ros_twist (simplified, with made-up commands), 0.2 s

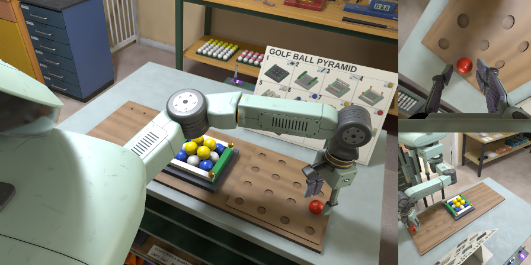R 519 -517 64, 0 0 -100, 86 51 0, 51. Base. Camera -50 -296 703, 75 14 -64, 22 -98 4

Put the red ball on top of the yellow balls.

twist: {linear: {x: -0.001, y: 0.000, z: -0.055}, angular: {x: 0.00, y: 0.00, z: 0.00}}
gripper: {position: 0.051}
cmd_vel: {linear: {x: 0.000, y: 0.000}, angular: {z: 0.00}}
